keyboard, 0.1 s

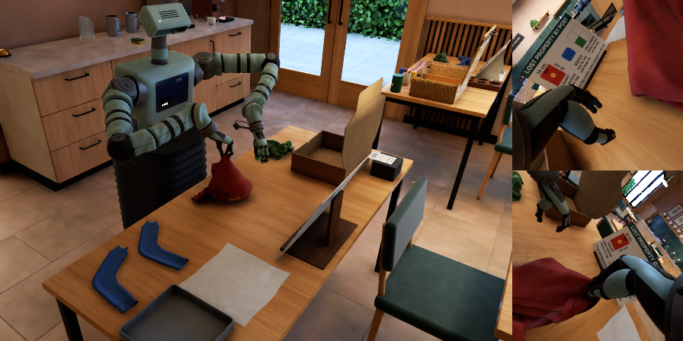R -101 735 1366, 0 100 0, 100 0 -3, 0, tips 11 34 106, 19 42 105, 4 43 106. L 37 836 1553, 0 100 0, -51 0 86, 43, tips 13 -12 104, 18 -67 105, 3 -67 105. Base. Camera 968, 1 50 87, 100 -2 0

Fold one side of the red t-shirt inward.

R> d9 s6 e1 L> x1
